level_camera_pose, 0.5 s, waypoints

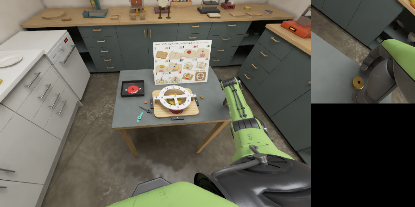R 491 639 496, 0 100 -1, 99 0 13, 44, tips 15 17 124, 21 76 125, 4 76 125, -12 78 122. Base. Camera 669, 0 79 61, 100 0 0
R623660374500600499599500513044t500500500i500500500m500500500r500500500 B500500500

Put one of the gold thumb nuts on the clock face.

R623663374500600499598500518029t500507500i500492500m500490500r500489500
